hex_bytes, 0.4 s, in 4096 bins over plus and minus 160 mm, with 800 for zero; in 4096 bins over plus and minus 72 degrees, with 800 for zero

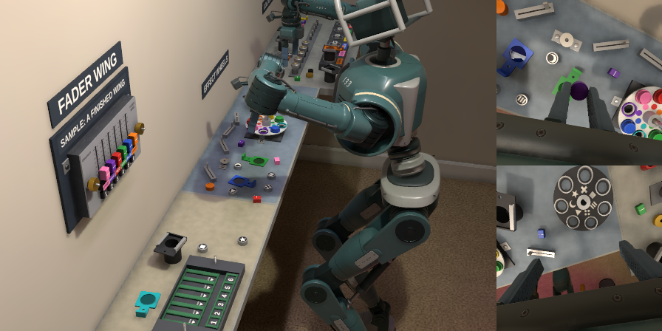R 148 867 2145, 1 100 0, 36 0 93, 110. L 7 912 1700, -26 96 0, 5 1 100, 24. Base. Camera 1885, 0 53 85, 100 0 0

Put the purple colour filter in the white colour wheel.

8008008008008008000006CEC4A7D47C18038EDDE6800800800
